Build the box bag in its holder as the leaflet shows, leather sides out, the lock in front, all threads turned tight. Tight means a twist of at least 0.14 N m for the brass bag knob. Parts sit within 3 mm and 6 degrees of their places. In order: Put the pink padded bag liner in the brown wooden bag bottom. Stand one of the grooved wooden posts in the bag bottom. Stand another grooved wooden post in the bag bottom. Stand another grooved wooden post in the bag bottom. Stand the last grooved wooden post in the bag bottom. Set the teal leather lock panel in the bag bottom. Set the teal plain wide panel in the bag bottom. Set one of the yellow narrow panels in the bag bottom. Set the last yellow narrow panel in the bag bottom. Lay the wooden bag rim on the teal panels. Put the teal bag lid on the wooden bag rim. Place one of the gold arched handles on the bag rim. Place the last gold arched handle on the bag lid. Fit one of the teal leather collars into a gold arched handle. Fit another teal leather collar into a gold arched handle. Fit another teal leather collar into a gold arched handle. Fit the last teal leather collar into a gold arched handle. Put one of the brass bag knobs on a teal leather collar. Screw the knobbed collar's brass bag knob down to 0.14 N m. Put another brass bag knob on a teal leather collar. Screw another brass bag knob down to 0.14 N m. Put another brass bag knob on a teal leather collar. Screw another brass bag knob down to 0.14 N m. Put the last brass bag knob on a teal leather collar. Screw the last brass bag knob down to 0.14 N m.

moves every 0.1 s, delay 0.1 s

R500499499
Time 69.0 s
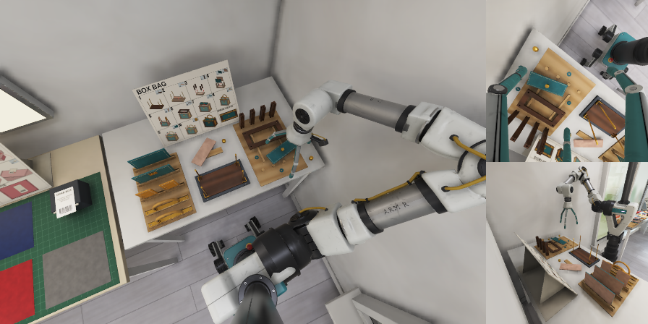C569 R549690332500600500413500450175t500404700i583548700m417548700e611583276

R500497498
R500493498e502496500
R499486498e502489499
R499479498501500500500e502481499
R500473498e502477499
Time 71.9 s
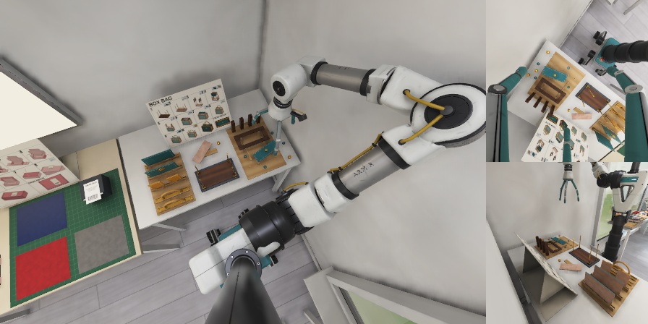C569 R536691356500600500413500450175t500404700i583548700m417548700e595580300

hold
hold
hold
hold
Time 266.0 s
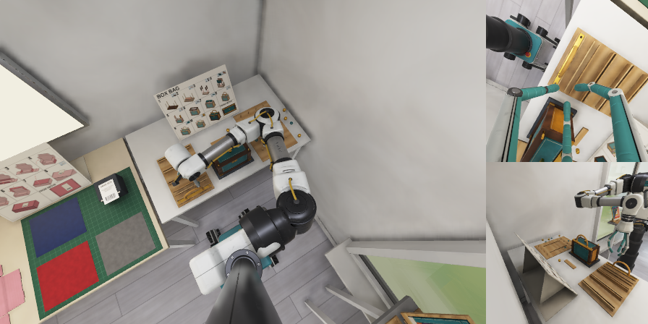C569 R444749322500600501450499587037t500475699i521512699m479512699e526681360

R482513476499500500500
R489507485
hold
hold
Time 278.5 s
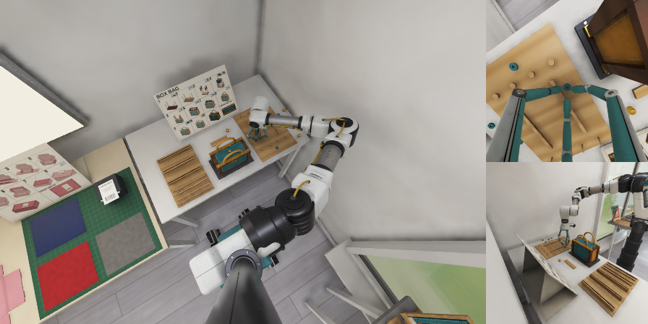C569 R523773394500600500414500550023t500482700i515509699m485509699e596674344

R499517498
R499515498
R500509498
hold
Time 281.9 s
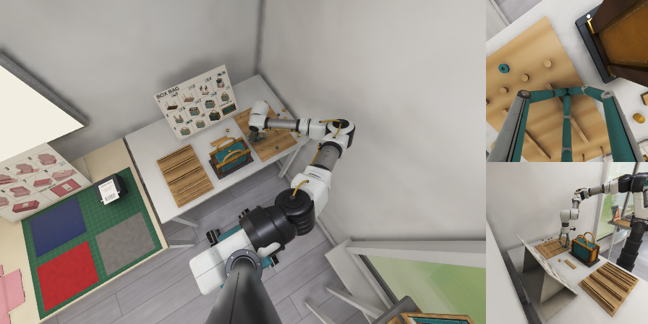C569 R523780394500600500413500550006t500492698i509505698m491504699e595677344

R492452495500486500500
R484443493500482500500
R478441490500479499500
R472441487499478499500
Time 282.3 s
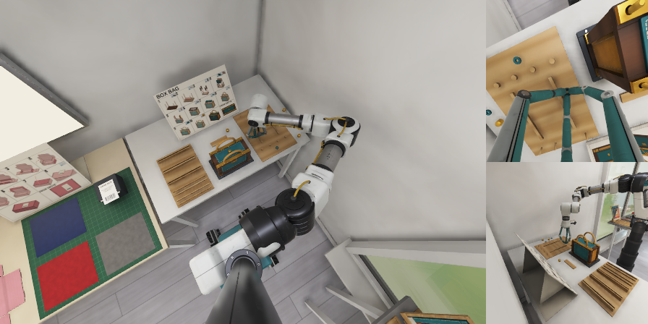C569 R520765393499600501407499536006t500492698i509505698m491504699e596672344

R468444485499478499500
R466453484499480500500
R465463484500482500500e482492513
R469474485500486500500
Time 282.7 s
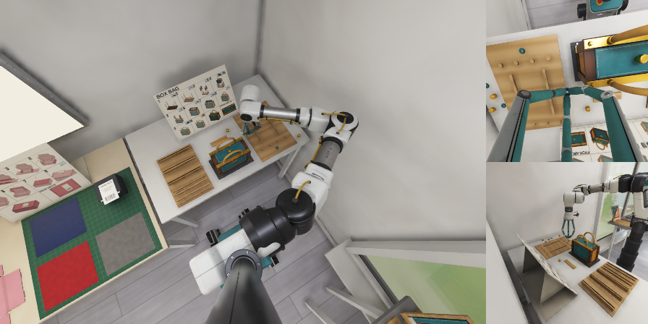C569 R510748388500600500401500512006t500492698i509505698m491504699e593669347

R474481488500489500500
R484490491
R492495495
hold
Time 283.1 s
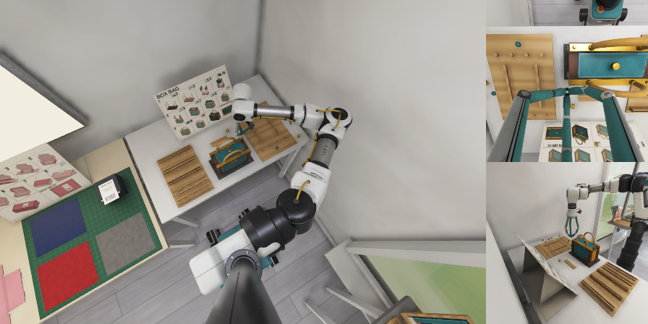C569 R502742385500600500400500500006t500492698i509505698m491504699e588668351

hold
hold
R498498492
R497499486
R497501484
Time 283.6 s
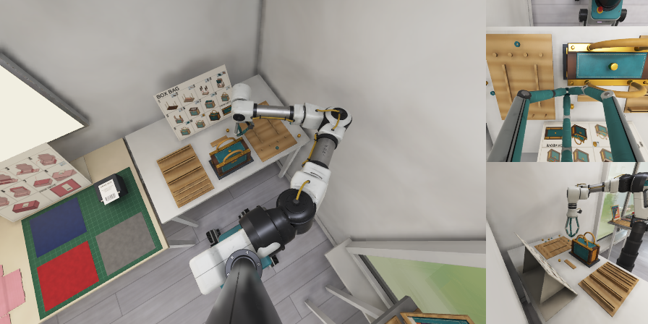C569 R502742384500600500400500500006t500492698i509505698m491504699e587668351

R497503486
R498503491
hold
hold
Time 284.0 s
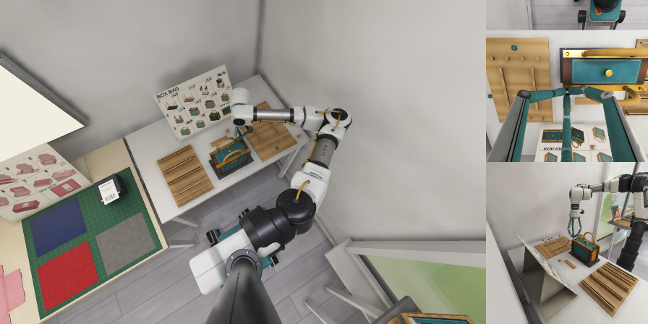C569 R501743380500600500400500500006t500492698i509505698m491504699e588668351

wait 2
R500500498
R500502498
R500504498
R500505498
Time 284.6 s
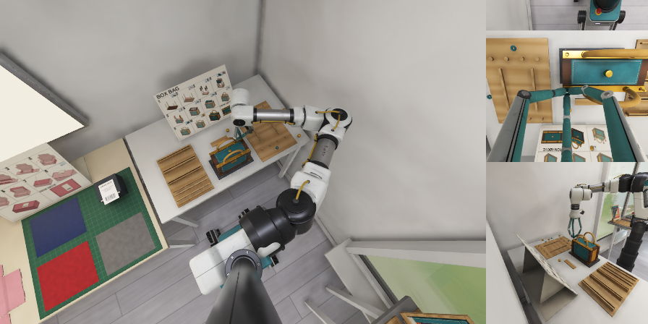C569 R501744380500600500400500500006t500492698i509505698m491504699e588669351

R500506498
R499506499
R499506499
R499505499
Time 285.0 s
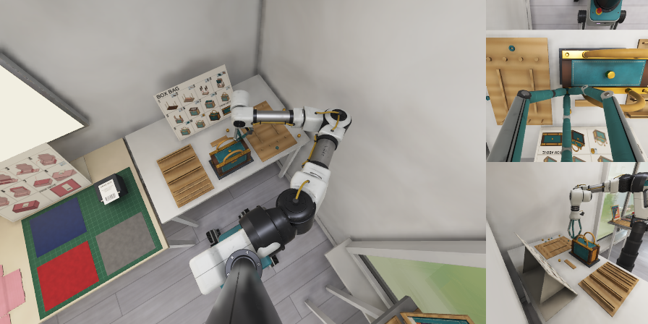C569 R501746380500600500400500500006t500492698i509505698m491504699e588669351

R500503499
hold
R500500498
hold
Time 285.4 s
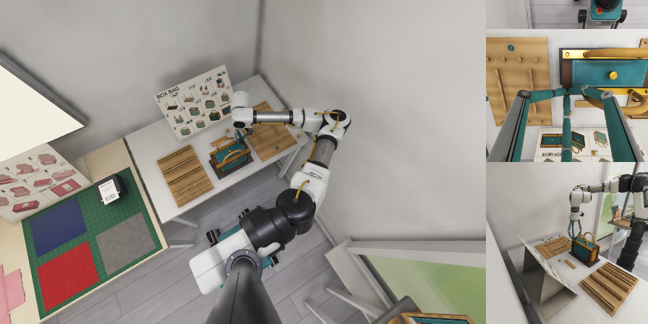C569 R501748380500600500400500500006t500492698i509505698m491504699e588670351

R499499498
hold
Rt500504499i495497498m505498498
Rt500498500i500500499m501500499
Rt500493501i505503501m495504501
Rt500491501i507504501m493505501
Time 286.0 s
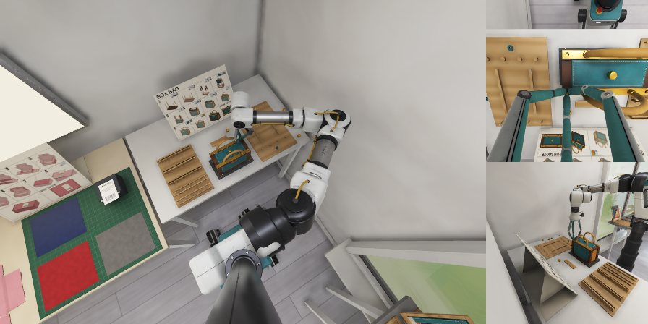C569 R501748380500600500400500500006t500491698i509505698m491504698e588670351

hold
hold
hold
hold
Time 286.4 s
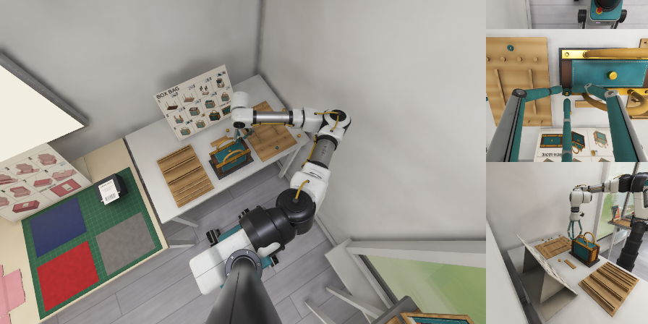C569 R501748380500600500400500500023t500482699i516509699m484509699e588670351

R500486499i499500500m501500500
R502476500500501500500
R512475506501504500500
R525485513501507500500
R539502520501509500500
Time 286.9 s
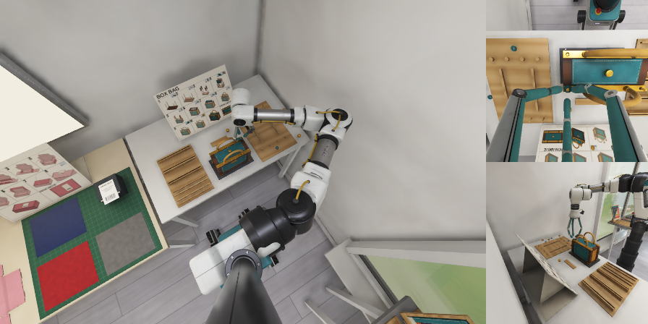C569 R502742380499600500400499501022t500482699i515509699m485509699e589668350

R547514525501509500500
R552522528501510500500
R553523529501510500500
R553524529501510500500
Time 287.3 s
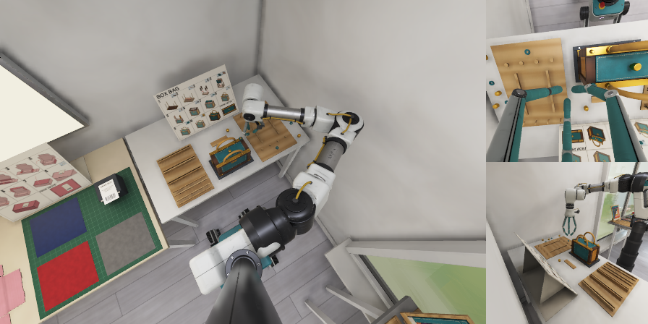C569 R516745388499600501401499512022t500482699i515509699m485509699e597667345

R553523529501509500500
R553523529502509499500
R553523529502510499500
R553523529502510499500e511496491
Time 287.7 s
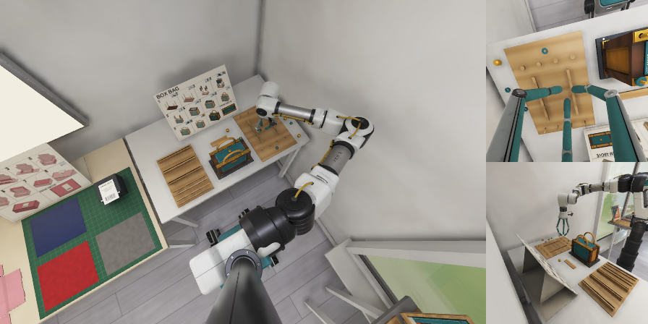C569 R533754398499600502403499523022t500482699i515509699m485509699e604666339

R553523528501510500500
R553522529502510500500
R553522529502510500500
R553523528502510499500
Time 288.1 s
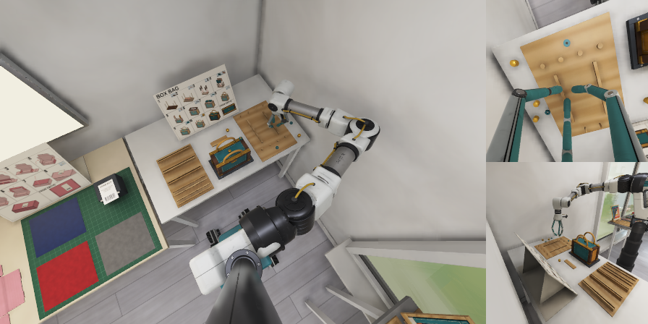C569 R551761408500600503406499534022t500482699i515509699m485509699e607664337

R552522528502509499500
R548520526501508499500
R543517523501508500500
R534514518501507500500
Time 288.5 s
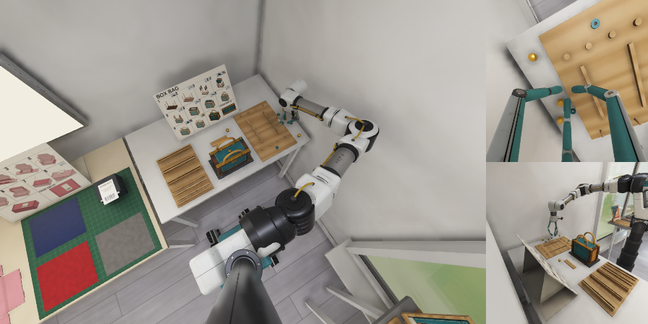C569 R569769418501600504410499544022t500482699i515509699m485509699e607666336

R527510513502505500500
R516505508
R508502503501501499500
hold
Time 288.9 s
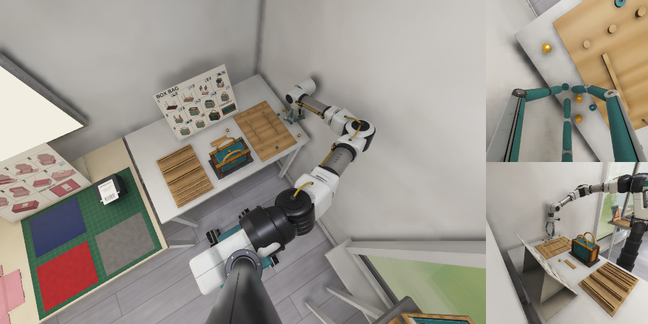C569 R579773424501600505413498549022t500482699i515509699m485509699e605668337

hold
R499498498
hold
R499498498
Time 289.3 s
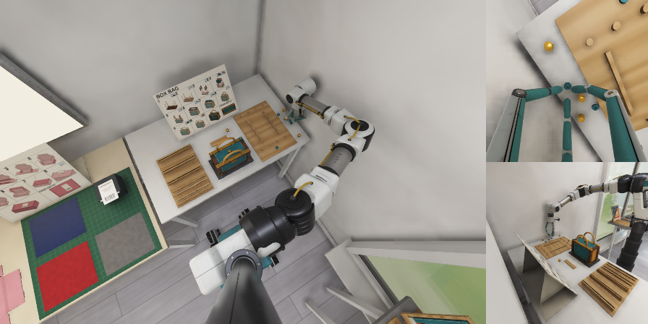C569 R579774424502600505413499550022t500482699i515509699m485509699e605668337

hold
R499498498
hold
R499498498
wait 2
R499506498
R499513498500501500500
R499517498
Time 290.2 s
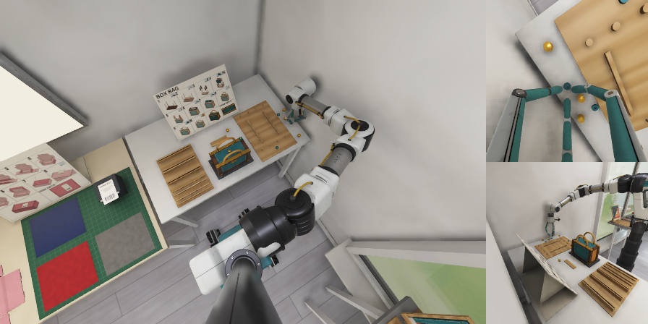C569 R579775424501600505413499550022t500482699i515509699m485509699e605668338

R499515499
hold
R500503498
hold
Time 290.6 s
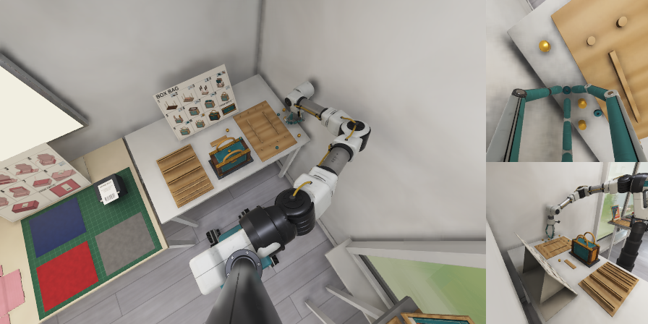C569 R579780424501600505414499550022t500482699i515509699m485509699e603670338

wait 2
R499499498
R499501498
R499503498
R499505499
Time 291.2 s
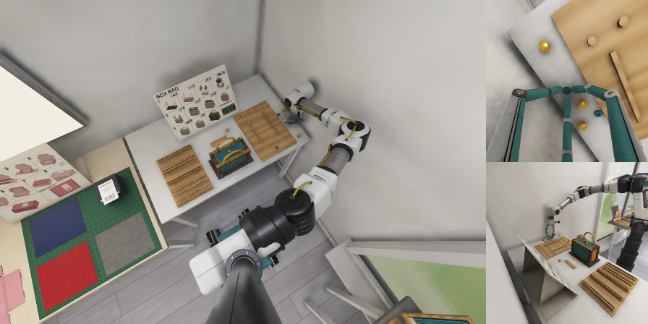C569 R579780424502600505414499550022t500482699i515509699m485509699e603671338

R500505499
R500503499
hold
R500498498
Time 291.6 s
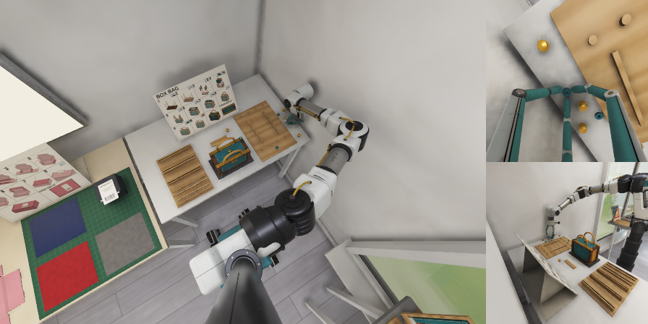C569 R579782424501600505414499550022t500482699i515509699m485509699e603672339

hold
Ri501500501
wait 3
Rt500505500i496497500m504497500
hold
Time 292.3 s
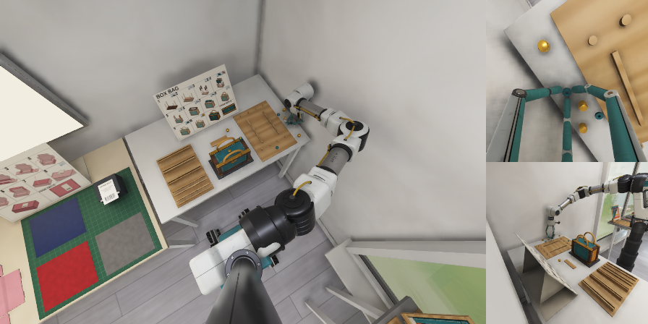C569 R579782424501600505414499550022t500483699i515509700m485509699e603671339

Rt500505500i495497500m504497500
Rt500505500i496497500m504497500
Rt500501499i498499499m502499499
R499499499t500504498i493496497m507496497
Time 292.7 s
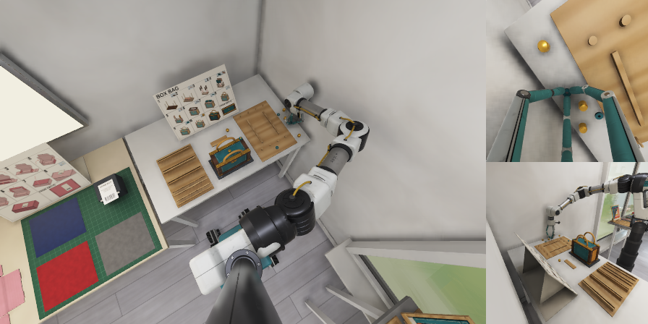C569 R579782424502600505414499550011t500489700i511506700m489506700e603671339

Rt500505497i492495496m508496496
Rt500506499i492496498m507496498
Rt500506499i492496498m508496498
Ri492496497m508496497
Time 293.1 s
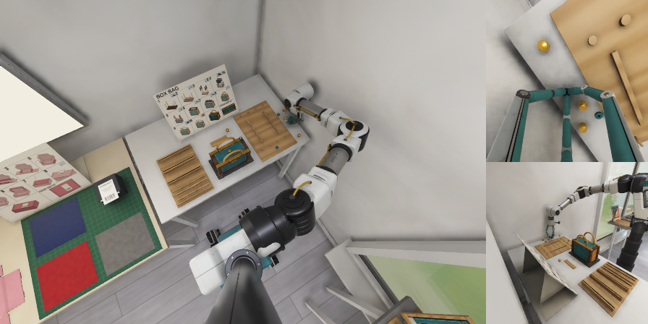C569 R579782424502600505414499550006t500491698i508504698m492504699e603671339

hold
hold
R499491498
R498483497500499500500
R490476491500496501500
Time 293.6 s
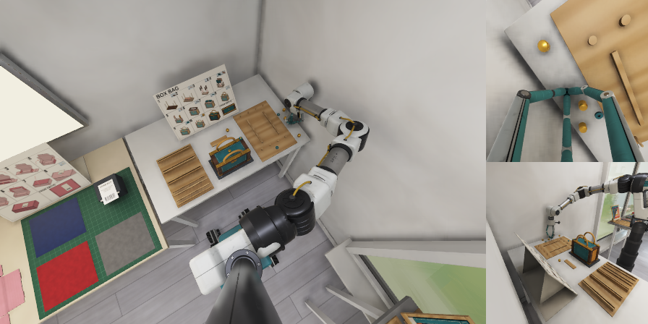C569 R579781424502600505414499550006t500491699i508504698m492505699e603671339

R480475482500493501500
R467477472500491500500
R458480465499491500500
R454479461499491500500
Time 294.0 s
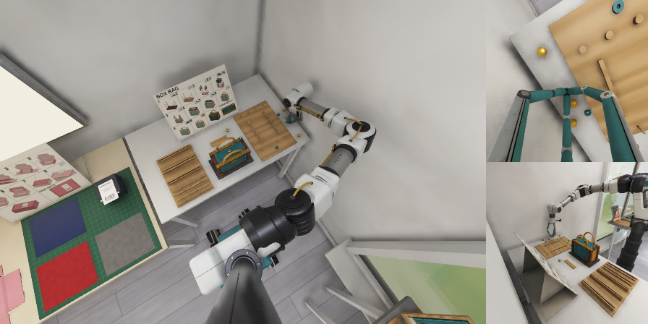C569 R574774420501600505411498545006t500491699i508504698m492505699e607668336

R453477460499490500500
R453474459498490500500
R452473460498490501500
R453473460498490501500
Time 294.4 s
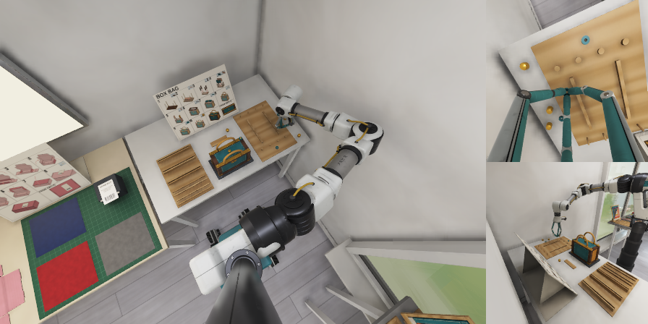C569 R558767407501600504406499535006t500491699i508504698m492505699e610665333

R453474460499490500500
R453473460499490500500
R452473461499490500500
R453473461498490500500e492499509
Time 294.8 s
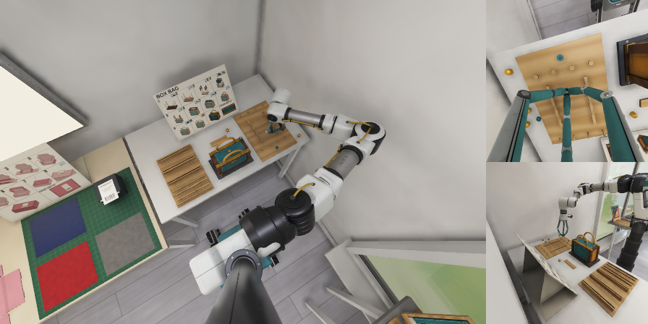C569 R543759394500600503403499524006t500491699i508504698m492505699e610664333

R453474461498490500500
R453474460498490500500
R454474461498490500500
R458476464499491500500
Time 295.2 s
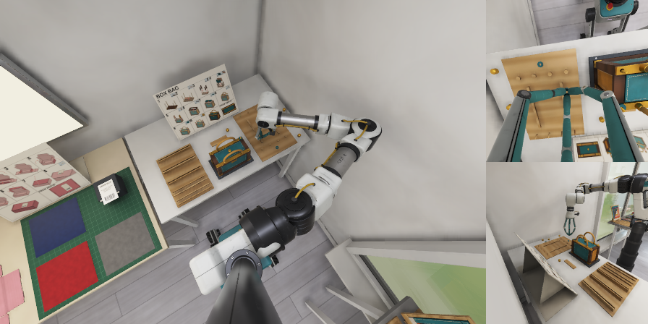C569 R527750382500600502401499512006t500491699i508504698m492505699e607664337

R462479468499492500500
R469482473499494500500
R476486479499495500500
R485491487
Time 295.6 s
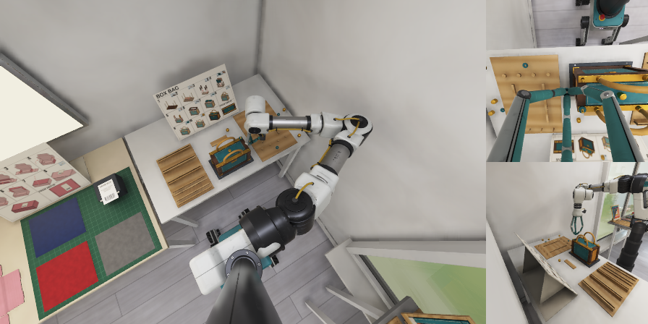C569 R514742371500600501400500503006t500491699i508504698m492505699e601665342

R493495493
hold
hold
hold
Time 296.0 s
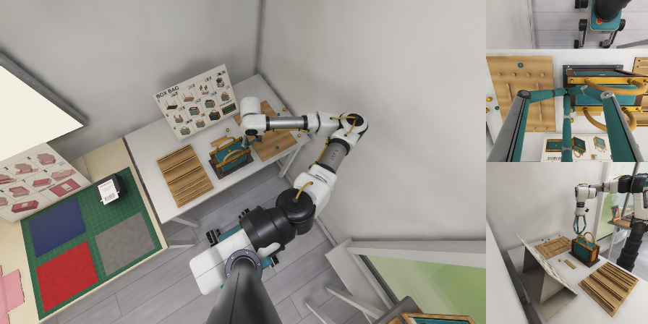C569 R511741368500600500400500500006t500491699i508504698m492505699e599666344

hold
hold
hold
R500500499
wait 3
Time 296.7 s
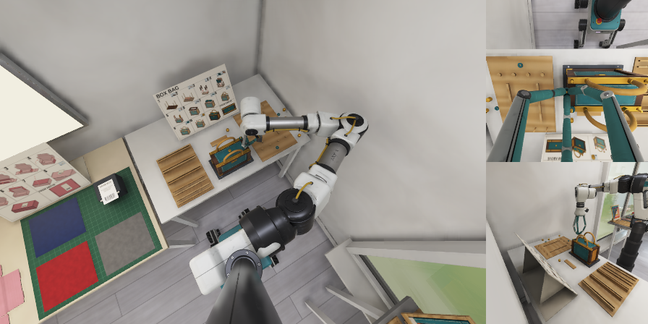C569 R511741368500600500400500500006t500491699i508504698m492505699e599666344

R499498491
R498499484
R498501481
R498503484
R499503490
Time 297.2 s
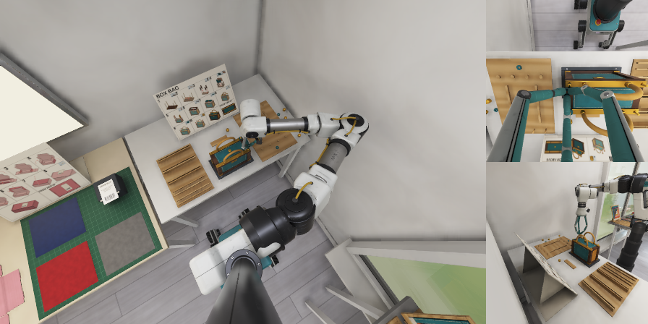C569 R510741365500600501400500500006t500491699i508504698m492505699e600666343

hold
hold
hold
hold
R499500498
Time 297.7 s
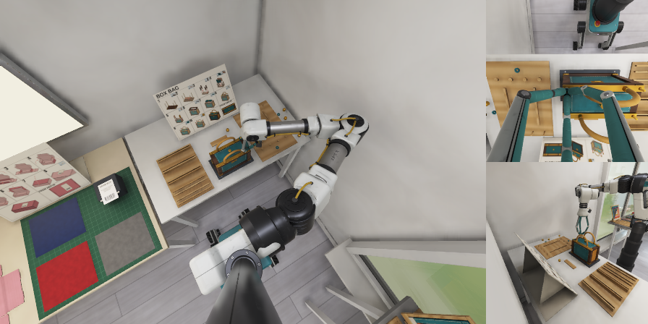C569 R510742363500600500400500500006t500491699i508504698m492505699e600666343

R499501498
R499503498
R500505499
R500506499
R500506499
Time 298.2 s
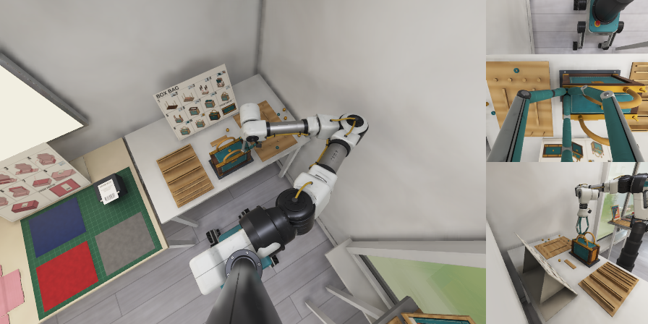C569 R510743363500600500400500500006t500491699i508504698m492505699e600667343

R499506498
R499506498
hold
R500502499
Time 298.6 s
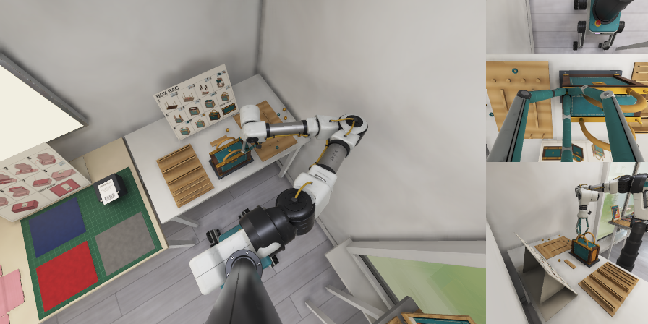C569 R510746362500600500400500500006t500491699i508505698m492505699e600668343

hold
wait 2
Rt500505498
Rt500502499i496498498m504498498
Rt500496500i502502500m498501500
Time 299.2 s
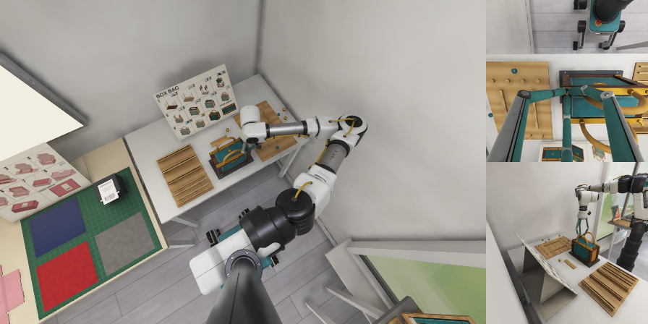C569 R510746363500600500400500500006t500491699i508504698m492505699e600668343

Rt500492501i507504501m493504501
Rt500492501i508505501m492505501
Ri505503501m495503501
hold
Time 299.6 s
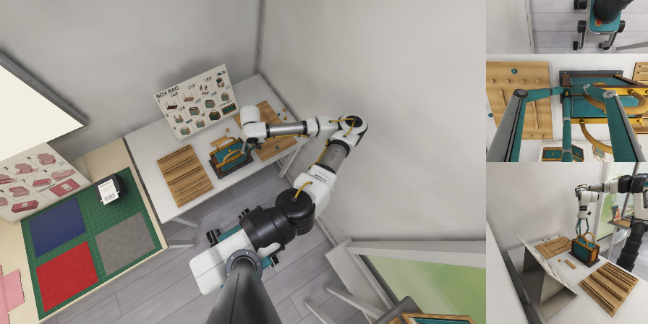C569 R510746363500600500400500500020t500483699i514508699m486508699e600668343

hold
R500484499
R502474500
R515478505
R530496510
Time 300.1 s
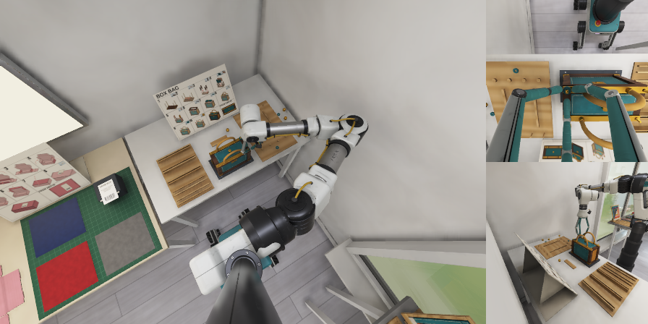C569 R511743363499600501400499500023t500482699i516509699m484509700e600667343

R543516517
R550531520
R552539521
R552541521
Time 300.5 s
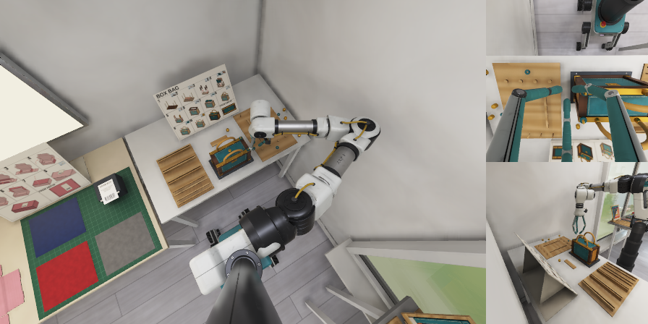C569 R522745368499600500400499500023t500482699i516509699m484509700e608663336

R552542521
R551541521
R548539519
R544535517
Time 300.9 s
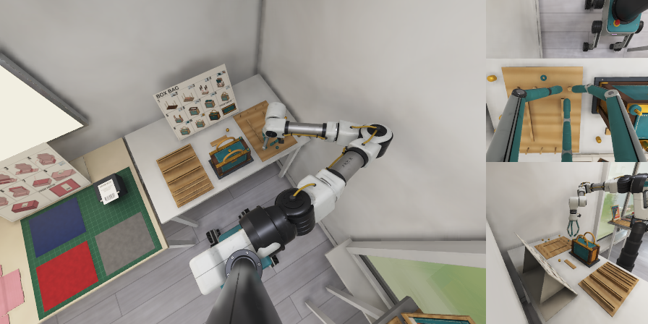C569 R540760375499600500400499500023t500482699i516509699m484509700e615661329

R535528513
R527521510
R515512506
hold
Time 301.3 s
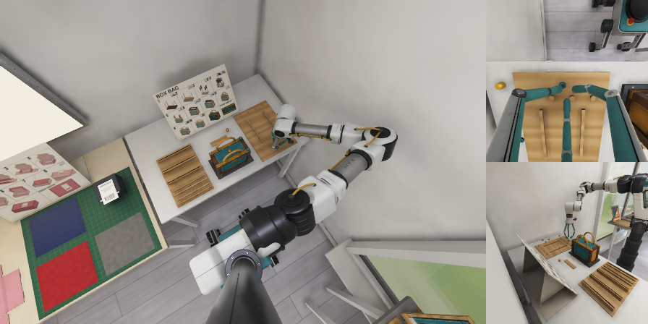C569 R552770380499600500400499500023t500482699i516509699m484509700e617660326

R502500500
hold
hold
hold
R499506497
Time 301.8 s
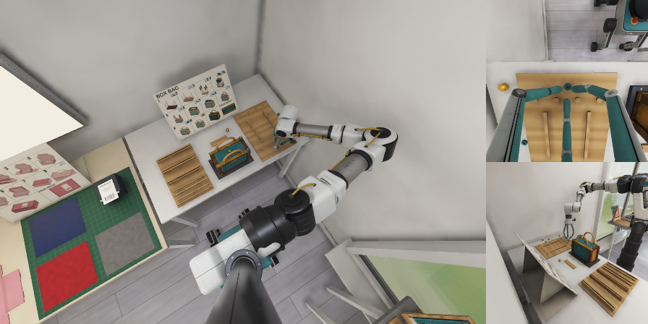C569 R554772381500600500400500500023t500482699i516509699m484509700e617660326

R498513496
R498517496
R498515498
R499510498
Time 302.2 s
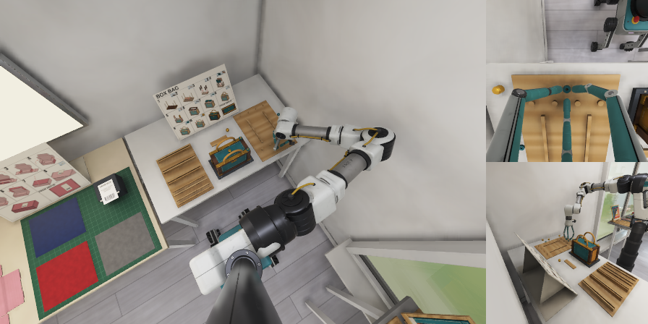C569 R554776381500600500400500500023t500482699i516509699m484509700e616662326

R500504498500500499500
hold
hold
R499499500500500500500
